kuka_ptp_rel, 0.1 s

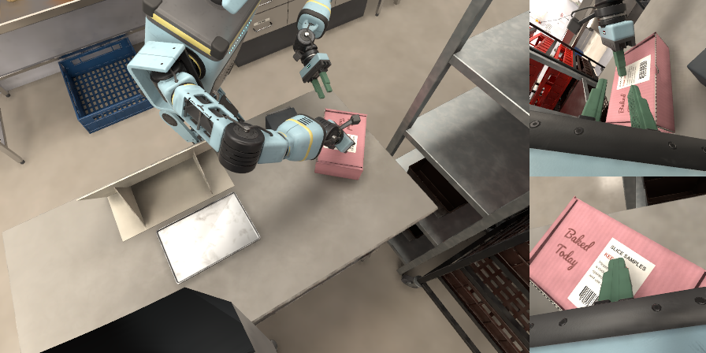R joints 125 33 -123 98 84 -20 15, 584 -71 96, 38 55 -75, 82 -57 0, 0. L joints 105 48 -105 136 -7 -42 23, 455 35 182, 64 -71 -29, -50 -10 -86, 31. Torso joints 424. Base. Camera 570 -764 1010, -20 43 -88, 93 38 -2

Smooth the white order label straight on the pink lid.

R: PTP_REL {A1 0.16, A2 0.05, A3 -0.13, A4 0.37, A5 -1.00, A6 0.07, A7 1.00}
R: GRIP(0.2)
L: PTP_REL {A1 0.24, A2 0.14, A3 0.05, A4 0.42, A5 0.16, A6 -0.26, A7 -0.12}
SET_torso({t1 -1.0})
